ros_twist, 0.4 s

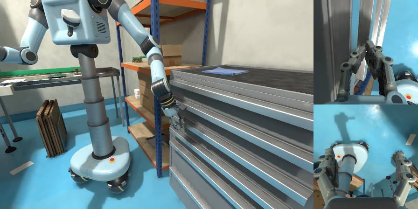R 516 -242 939, 0 0 -100, 0 -100 0, 104. L 224 686 709, -13 42 -90, 71 -60 -38, 0. Camera 852 759 1072, -89 -28 -35, -29 96 -3

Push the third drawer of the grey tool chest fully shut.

right_twist: {linear: {x: 0.001, y: 0.005, z: 0.000}, angular: {x: 0.00, y: 0.00, z: 0.01}}
right_gripper: {position: 0.104}
left_twist: {linear: {x: 0.021, y: -0.024, z: 0.000}, angular: {x: 0.00, y: 0.00, z: 0.00}}
left_gripper: {position: 0.000}
